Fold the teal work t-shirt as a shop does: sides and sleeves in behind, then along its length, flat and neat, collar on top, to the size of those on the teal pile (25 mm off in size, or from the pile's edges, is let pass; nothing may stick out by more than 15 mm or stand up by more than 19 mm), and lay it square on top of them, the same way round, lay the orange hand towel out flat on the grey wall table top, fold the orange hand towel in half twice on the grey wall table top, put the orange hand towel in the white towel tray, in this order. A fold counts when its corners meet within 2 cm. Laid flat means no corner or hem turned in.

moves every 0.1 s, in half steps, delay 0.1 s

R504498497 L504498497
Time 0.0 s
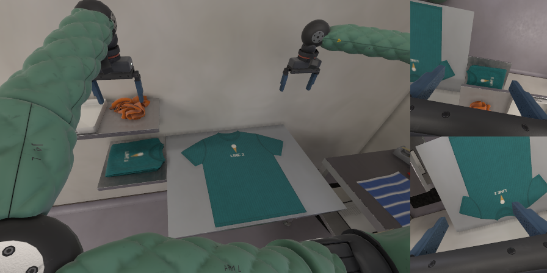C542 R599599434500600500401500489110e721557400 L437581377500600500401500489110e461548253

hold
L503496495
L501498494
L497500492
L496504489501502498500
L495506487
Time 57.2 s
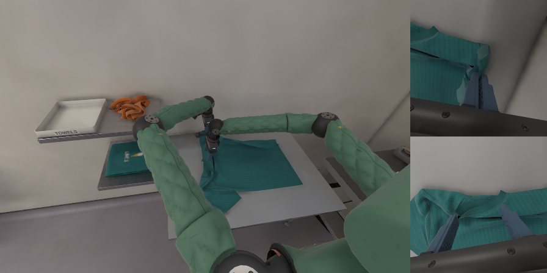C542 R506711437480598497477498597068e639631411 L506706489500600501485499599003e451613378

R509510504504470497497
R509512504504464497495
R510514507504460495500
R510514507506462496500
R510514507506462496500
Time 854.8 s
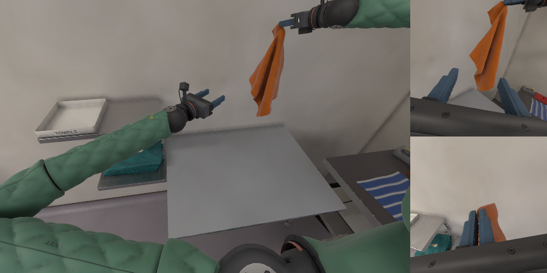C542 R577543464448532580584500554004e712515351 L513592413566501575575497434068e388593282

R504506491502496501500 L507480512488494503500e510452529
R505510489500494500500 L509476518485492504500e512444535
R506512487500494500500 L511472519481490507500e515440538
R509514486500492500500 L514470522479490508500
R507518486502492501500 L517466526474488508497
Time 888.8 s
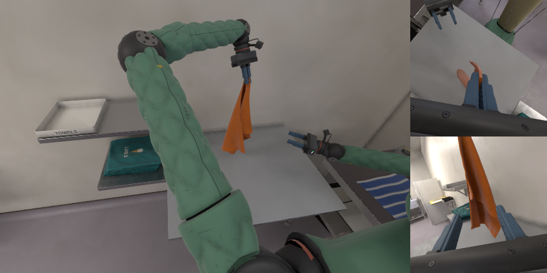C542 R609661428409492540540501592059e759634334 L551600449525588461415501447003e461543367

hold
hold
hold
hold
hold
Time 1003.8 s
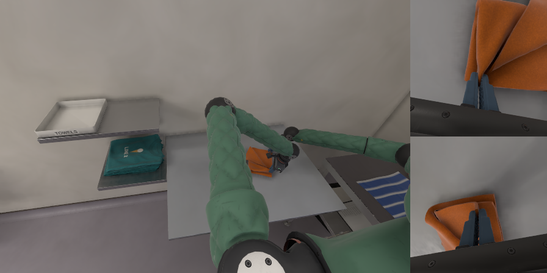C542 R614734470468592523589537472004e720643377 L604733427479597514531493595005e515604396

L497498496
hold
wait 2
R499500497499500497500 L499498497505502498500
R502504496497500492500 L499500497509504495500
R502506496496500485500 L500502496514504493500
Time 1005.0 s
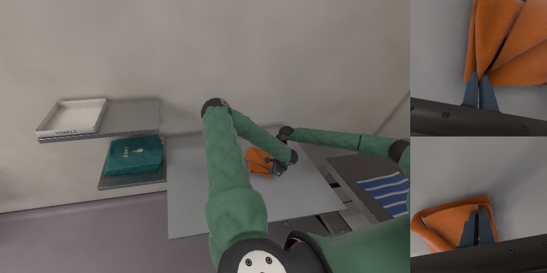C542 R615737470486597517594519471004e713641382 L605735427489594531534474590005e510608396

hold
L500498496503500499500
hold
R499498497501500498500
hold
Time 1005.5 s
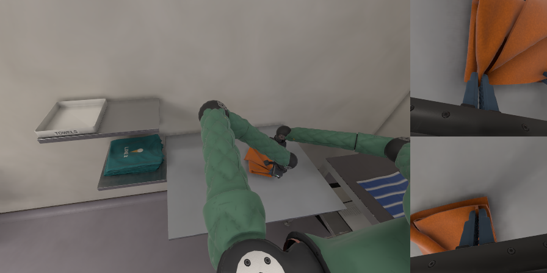C542 R615738470490598516594514471004e712641383 L605735426490593535534470589005e509608396

hold
hold
hold
R504496497498500490510
R507496494493500481519
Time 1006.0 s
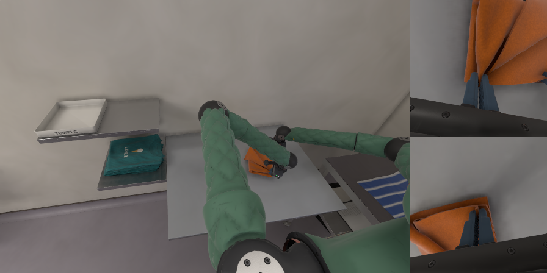C542 R616738470493599515595511471004e711640384 L605735426490593535534470589005e509608396

R507494494491500476500
R507494494492500474522
R509492495492500474500
R507490494493500477500
R504486495496500485500
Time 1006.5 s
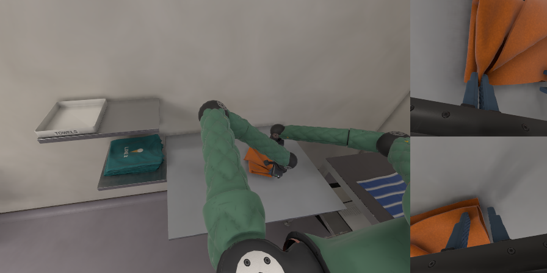C542 R618737469514599508595489471031e703637390 L605735426490593535534470589005e509608396

R502480496
R501474498501502503500
R499470497502502505500e499492502
R499466497503500508500 Le496520498
R497468496503498508500
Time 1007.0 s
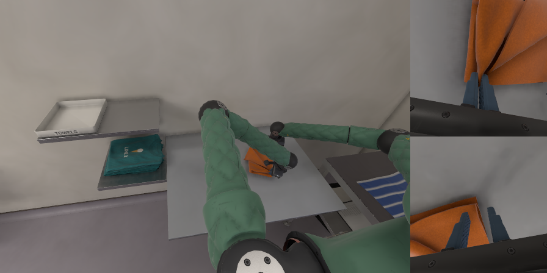C542 R619731469513599509595490470031e705633389 L605735426490593535534470589005e509608396

R499482497502500505500
R496490498
hold
hold
hold
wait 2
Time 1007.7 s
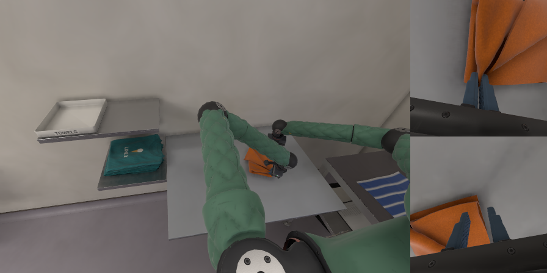C542 R619729469510599510595493470031e707633389 L605735426490593535534470589005e509609396

hold
R491490500497498501500
R484484501497494501503
R474478503497492501500
R464474505495490502500
R452468504492488503500
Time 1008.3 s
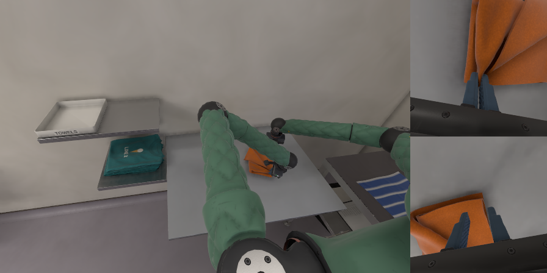C542 R614726470509599507597493476034e704632391 L605735426490593535534470589005e508609396

R444470502492486503500
R436476499492482503500
R435482493490482502503
R433488488491482500500
R432492485493482501500
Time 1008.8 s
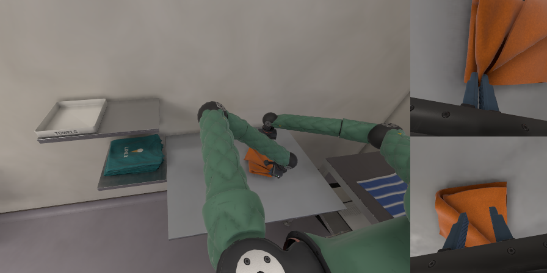C542 R598721470506600500599494491037e693632396 L605735426490593535534470589005e509609396

R434494484495482502500
R433494482493482501500
R434496480493482501500
R434496480493480501505
R435498478493478501500
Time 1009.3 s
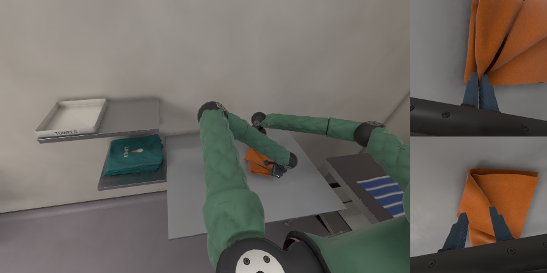C542 R581720466505600495600495508037e680633400 L605735426490593535534470589005e509609396

R438500477495478502507
R447506477496480503500
R461512479496482503500
R474514481497486501500
R484510486499490502500
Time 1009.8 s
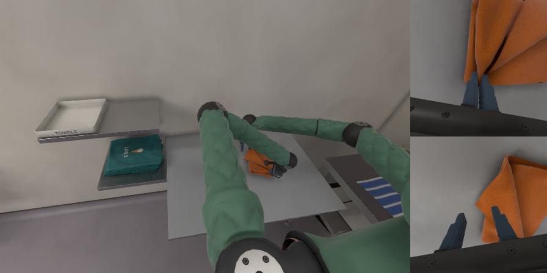C542 R569723461505600491597497526044e671636402 L605735426490593535534470589005e509609396

R491504491499494502500
hold
hold
hold
R498500495502498501503
R499504493502496501500
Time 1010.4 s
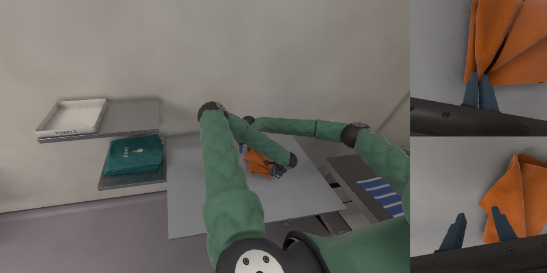C542 R568724460504600492596499529044e671636401 L605735426490593535534470589005e509609396

R500508491504494500500e488506501
R500512491506490501503
R499516488507488503500
R498520486507486503500
R498522490508486502500
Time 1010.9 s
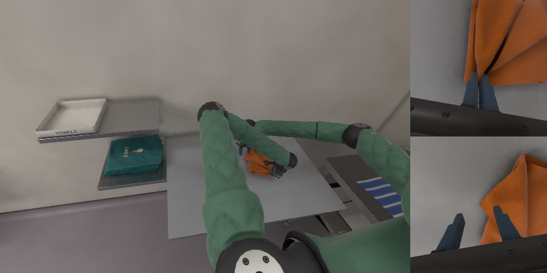C542 R568729458503600497593499537050e673637401 L605735426490593535534470589005e509609396

R499524493508486502500
R498526495506490501500
R500526496503496499503
R496526498
R498524499
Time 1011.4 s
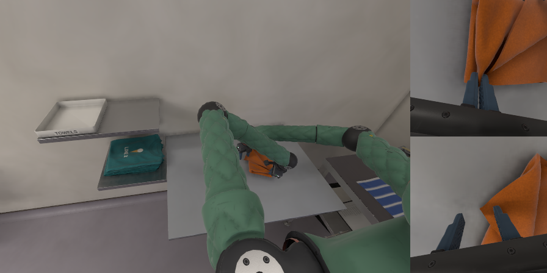C542 R568736457503600501590497543053e673640400 L605735426490593535534470589005e509609396

R499522497
R501516498
R499512497501500498500
R499508497
hold
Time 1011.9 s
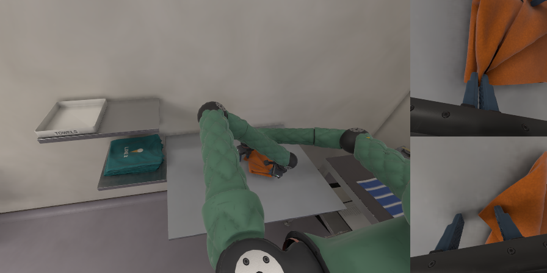C542 R568741457504600501590496543053e671643400 L605735426490593535534470589005e509609396

hold
hold
R503500499500500500490
R506500501501500498481
R508500502
R506498501503500499493
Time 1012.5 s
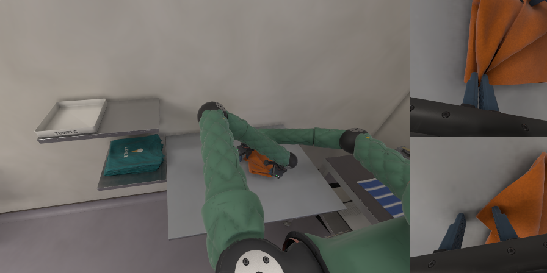C542 R569741458505600502590495543034e672643400 L605735426490593535534470589005e509609396

R506498501
R506500501501500498496
R506498501499500502500
R504498500497500507496
R504498500494500513500
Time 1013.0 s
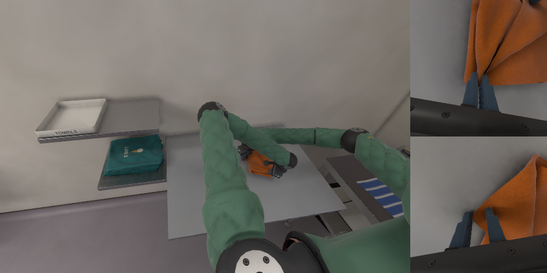C542 R571741458504600502590496543020e674643399 L605735426490593535534470589005e509609396

R504496500493500514496
R504496500494500513500
R502498501494500513496
R502498501495500511500
R503498499496500509494
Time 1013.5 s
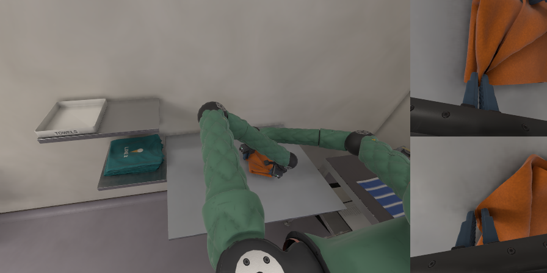C542 R572740459493600497590508543012e678645397 L605735426490593535534470589005e509609396

R503498499497498505494
R503498499
hold
R502498501
hold
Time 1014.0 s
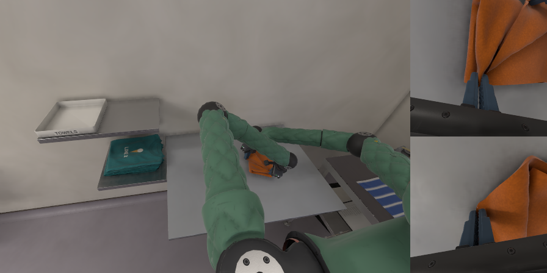C542 R573740459489599495589512544004e680646396 L605735426490593535534470589005e509609396

hold
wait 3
R501496498
R501492498
R500486500501502498500
R498482499502502496500
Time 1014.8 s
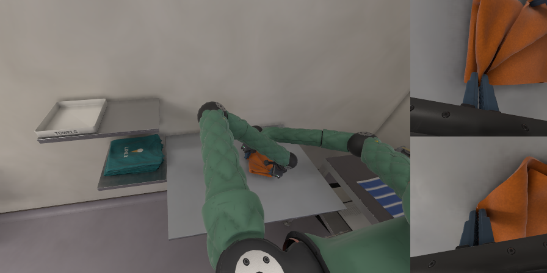C542 R573740460489599495589512543004e680645396 L605735426490593535534470589005e509609396

R498478499502500496500
R500474500503500495500
R500472500503500495500
R500472500503500495500
R502476501
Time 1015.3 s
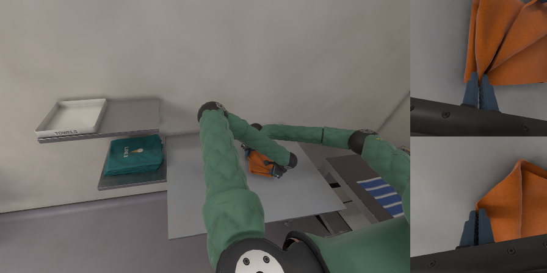C542 R574734460493600497590508543004e680641398 L605735426490593535534470589005e509609396

R500480500502500496500
R499486497
R499488497
hold
hold
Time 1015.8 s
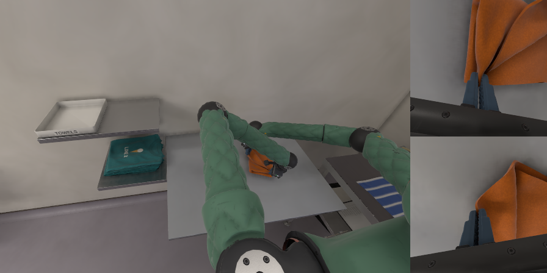C542 R574731460495600498590505543004e681639398 L605735426490593535534470589005e509609396

hold
R498490499
R499482497
R503474499
R507470499
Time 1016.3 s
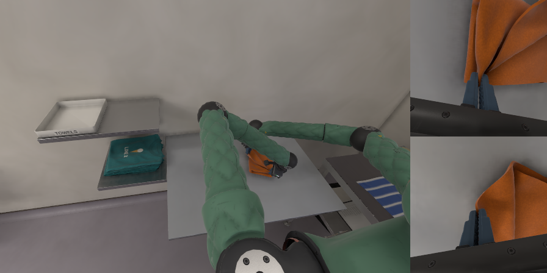C542 R574728461495600498590505543004e681638398 L605735426490593535534470589005e509609396

R513462500
R520458500e505482504
R523458502
R529460505
R531468506499500502500
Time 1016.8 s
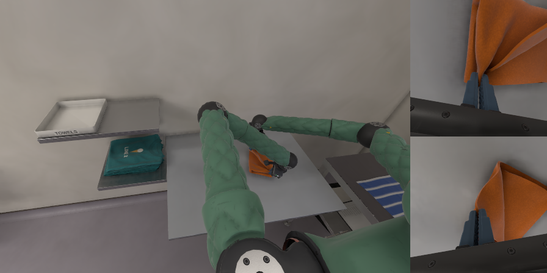C542 R580719462495600498590505543004e688632398 L605735426490593535534470589005e509609396

R532472506498500504500
R539474507
R540476508496500503500
R540482510
R541486511498500504500
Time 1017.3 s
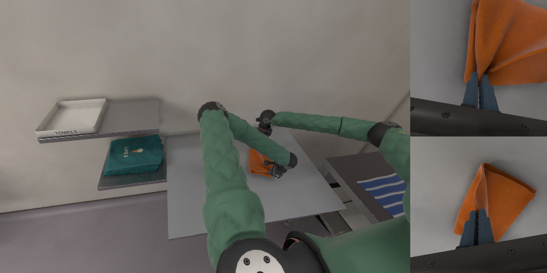C542 R591713464492600496590509543004e696630395 L605735426490593535534470589005e509609396

R540492508499498506500
R543500507497498507500
R541506506497498507500
R540512508497498507500
R537516506498498508500
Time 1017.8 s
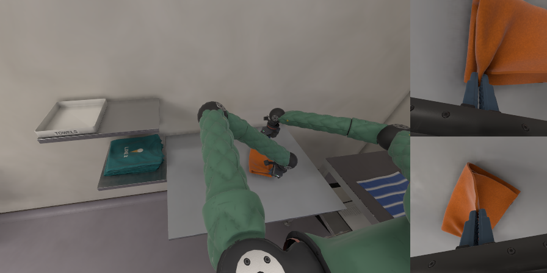C542 R602714467486599493588515544004e704631391 L605735426490593535534470589005e509609396

R536518508498498510500
R536520508496498509500
R531524508496498509500
R527530508496498509500
R524530509498496510500
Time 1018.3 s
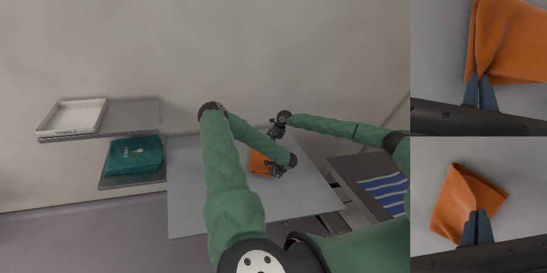C542 R611721470478597489586524545004e709636387 L605735426490593535534470589005e508609396

R517528506497496507500
R513524506497498505500
R505518503498498504500
R504514500498500504500
R501504498
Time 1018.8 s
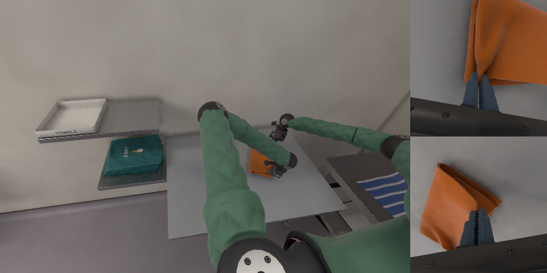C542 R614728471473595486583530546004e709640385 L605735426490593535534470589005e508609396

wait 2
R498496499
hold
R499498497
R501502498
R503506499
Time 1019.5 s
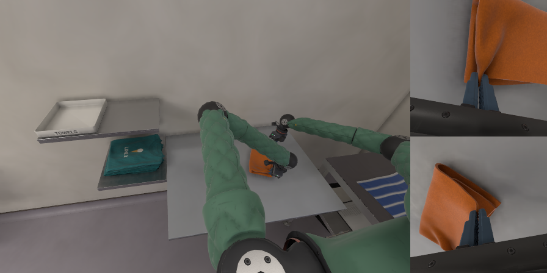C542 R614728472473595486583531546004e709641385 L605735426490593535534470589005e508609396

R503508499
R503510499499498502500
R503514499
R504516500499500502500
R504514500
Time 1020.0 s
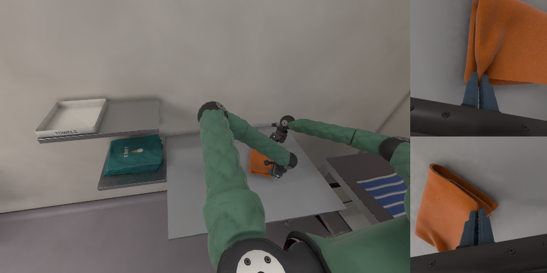C542 R615732472472595486583532547004e708643385 L605735426490593535534470589005e508609396

R504512500
R504508500502500501500
R504504502
R502502501
R500500500500500500500
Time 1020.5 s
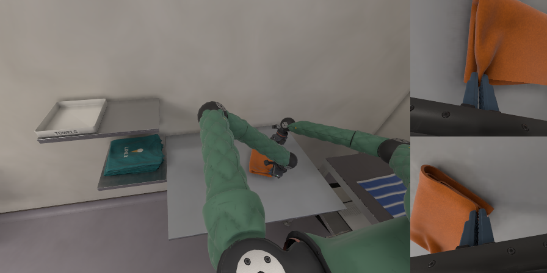C542 R617735473471595486583532546004e708644385 L605735426490593535534470589005e508609396

hold
hold
hold
R502498501504500491510 L497496496500500500510
R505500503509502482519 L497496496500500500518
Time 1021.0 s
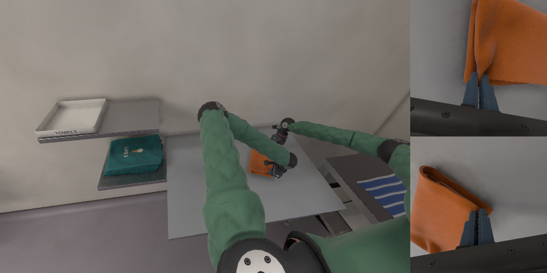C542 R617736473473595486583530546004e707644385 L605735426490593535535470589005e508609396

R507500503511504476500e475482521 L497494496
R507500503512504475515 L497490496497500501528
R507496503513502473500 L497488496494498499500
R506492501513500473500 L499484497490498498529
R504488500512500479500 L499482497490498498500
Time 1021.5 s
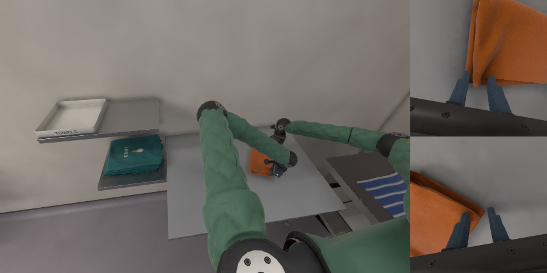C542 R620736474495600497588506546031e705637389 L605734426490595531534474591038e507608395

R503484499507500486504 L499478497490498498500
R503478499505500489500 L497476496492498498500e500498500
R502472501503500493500 L496472498495500497504e494492499
R501466498 L496468498495500497500e494494499
R500468496 L494470499493500497500e487496498
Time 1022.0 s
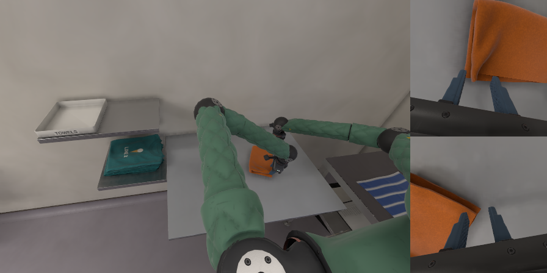C542 R621731475503600502588496547035e705633390 L604728426492597524532480592042e504604395

R499476497 L496476500e494502499
hold
R498494499
hold
R499496497500502500504 L499498497500498500500
R497494496500504500500 L497494496501494498500
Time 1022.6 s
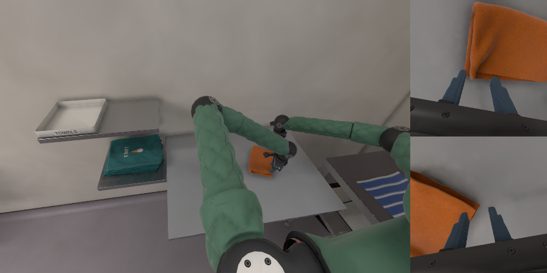C542 R621729475503600501588496546035e705632390 L604725427493597522532481593042e503603395

R495492497500506500508 L496492498501490498505
R493488497500508500500 L496490500500484496500
R491486496502512501506 L496488503499480493510
R489486495502516501500 L493484506500472491500
R486484496501518503506 L493484506498466490505
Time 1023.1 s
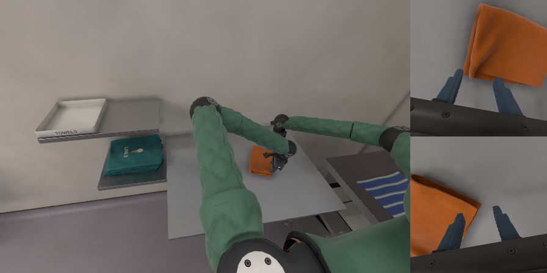C542 R619727475503600502592497539049e705632390 L603723427494598521518481596052e499604394

R485484495499520502500 L493486506498466490500e492514498
R486486496499520502506 L492486507498466490505
R485486495501520503500 L491488509501466489500
R485486495502520501506 L489490508499464488504
R483490494502520501500 L490494506498464490500
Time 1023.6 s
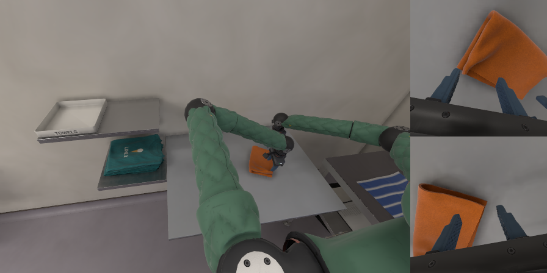C542 R616724474501600502598499522067e705632390 L602720430497598518486481597066e494606393

R485492495502520501503 L492494507498466490504
R489494495502518501500 L492498507499466493500
R488492497502516501504 L490498506499464493503e496518498
R486494496500516500500 L493498506498464495500
R486494496500516500503 L492496507496466494503
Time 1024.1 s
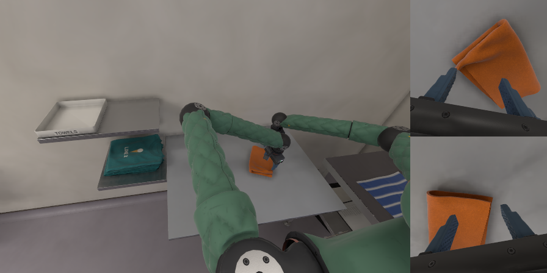C542 R613723474501600503600499505073e704632391 L600720432499599516454486588073e491609393

R487494494502516501500 L492498507497464492500
R487494494502516501504 L488498506499464493504
R485494495503516499500 L490500506498464495500
R486494496503516499503 L491498509496466494503e499522497
R486496496502516501500 L489500508497466492500e501522498
